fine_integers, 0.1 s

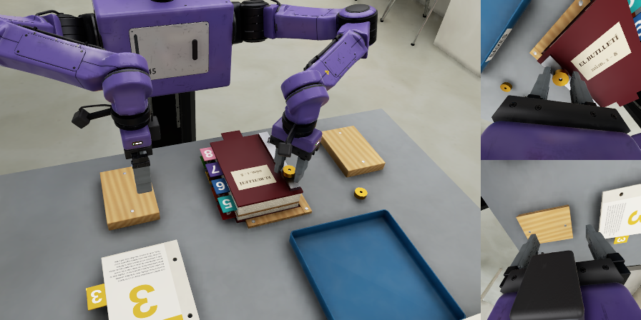R 470 -143 136, 0 0 -100, 100 -1 0, 94. L 511 178 83, -1 0 -100, -80 -60 1, 40. Base. Camera 1090 -183 726, -68 28 -68, 33 94 6
47019,-14309,13610,-22293,-22126,-23,9400,51052,17758,8299,28081,-13985,-85,3997,0,0,0

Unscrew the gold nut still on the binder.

47010,-14300,13603,-22294,-22130,-33,9400,51066,17758,8283,26172,-17306,-94,0,-3,-1,-1
